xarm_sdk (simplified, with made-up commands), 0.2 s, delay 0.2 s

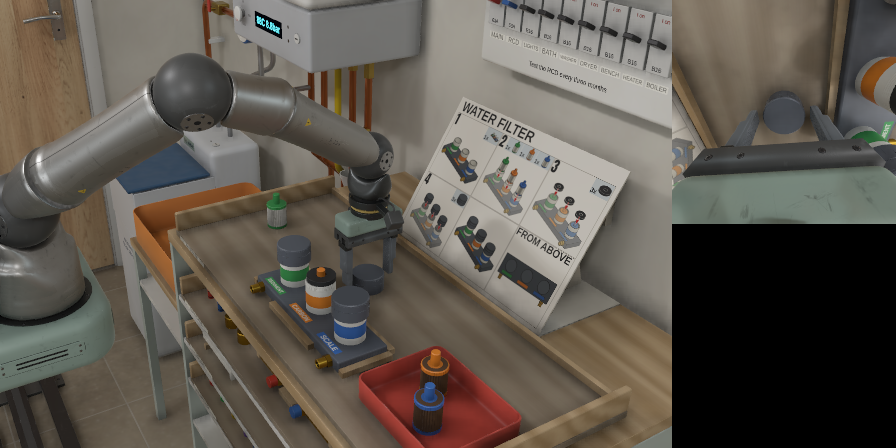R 564 -176 44, 0 0 -100, -100 0 0, 74. Camera -64 -1145 752, 44 76 -47, 86 -50 0
arm.set_servo_cartesian([563.6, -175.7, 43.9, -179.9, -0.1, -89.9])
arm.set_gripper_position(572)

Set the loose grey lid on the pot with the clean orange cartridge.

arm.set_servo_cartesian([562.9, -175.7, 35.5, -180.0, -0.1, -89.9])
arm.set_gripper_position(263)
